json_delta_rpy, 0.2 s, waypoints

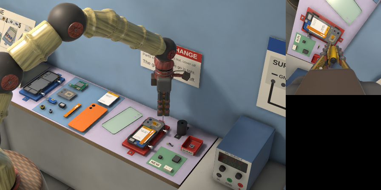R 687 -189 105, 2 0 -100, 79 61 2, 15. Camera -438 -1000 1280, 61 49 -62, 63 -78 0

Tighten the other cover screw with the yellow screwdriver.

{"arm": {"position": {"x": -0.9, "y": 0.0, "z": -2.7}, "rotation": {"roll": -0.6, "pitch": -0.2, "yaw": 17.5}, "grip": 0.00}}
